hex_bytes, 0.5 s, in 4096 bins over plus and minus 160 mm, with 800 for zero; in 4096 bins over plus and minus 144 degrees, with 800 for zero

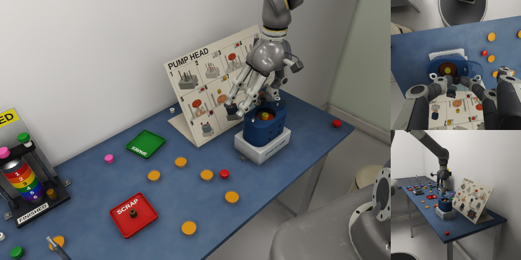R 160 489 655, -6 100 -4, -88 -7 -46, 13, tips 0 -18 175, 30 103 174, 0 18 177, -30 98 176. Base. Camera 703, -5 68 74, 100 7 0

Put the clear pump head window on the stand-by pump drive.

7BF70190C7FC80477BFEF800800800800800800800800800800800800800800800
